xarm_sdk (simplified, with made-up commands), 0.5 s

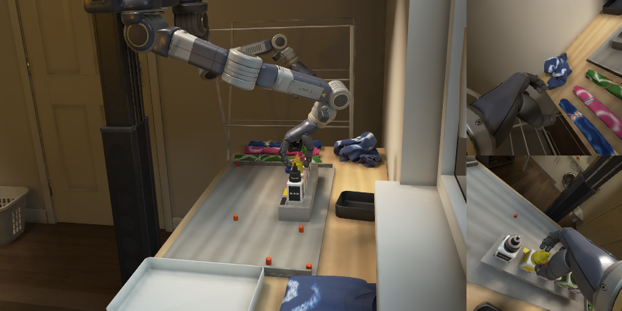R 491 -128 149, -1 0 -100, -100 4 1, 37, tips 15 21 124, 23 72 125, 6 73 125, -10 40 66, -21 39 59. L 463 459 227, 0 0 -100, -97 26 0, 60, tips 15 -9 124, 24 -84 125, 7 -84 125, -10 -40 66, -22 -39 60. Base. Camera 652 -1601 674, -22 92 -32, 97 22 -5
right.set_servo_cartesian([491.4, -128.3, 149.3, 179.6, -0.2, -92.5])
right.set_gripper_position(325)
right.move_thumb(14.8, 21.0, 124.4)
right.move_index(23.5, 72.3, 125.0)
right.move_middle(5.8, 73.0, 125.3)
right.move_ring(-9.7, 40.3, 65.6)
right.move_little(-21.5, 39.4, 59.4)
left.set_servo_cartesian([463.2, 459.3, 227.2, -179.9, -0.2, -105.0])
left.set_gripper_position(529)
left.move_thumb(15.0, -9.3, 124.5)
left.move_index(23.8, -84.1, 125.4)
left.move_middle(6.6, -84.1, 125.3)
left.move_ring(-9.9, -40.0, 66.0)
left.move_little(-21.6, -39.4, 60.0)
base.move(0.0, 0.0, 0.0)

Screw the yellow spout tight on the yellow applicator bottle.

right.set_servo_cartesian([492.2, -128.8, 149.5, 180.1, -0.5, -92.6])
right.set_gripper_position(239)
right.move_thumb(14.8, 26.5, 124.4)
right.move_index(23.5, 68.8, 125.0)
right.move_middle(5.8, 67.5, 125.3)
right.move_ring(-9.7, 40.3, 65.8)
right.move_little(-21.3, 39.4, 59.1)
left.set_servo_cartesian([463.3, 459.2, 227.2, -179.9, -0.1, -105.1])
left.set_gripper_position(532)
left.move_thumb(15.2, -9.0, 124.5)
left.move_index(23.8, -84.3, 125.4)
left.move_middle(6.8, -84.2, 125.4)
left.move_ring(-10.0, -40.0, 66.0)
left.move_little(-21.4, -39.4, 60.1)
